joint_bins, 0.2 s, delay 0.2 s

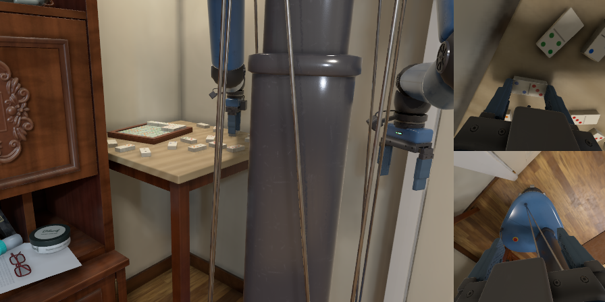R joints -4 -47 135 0 -88 54, 154 -210 813, 0 0 -100, -76 -65 0, 94. L joints 14 23 71 0 -95 -101, 561 336 805, 0 0 -100, -100 -5 0, 58. Torso joints 693. Base. Camera -712 -74 1078, 91 31 -26, 33 -94 2

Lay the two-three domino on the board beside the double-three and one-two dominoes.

127 128 128 128 128 129 255 134 126 145 128 113 137 142 128 128 128 128
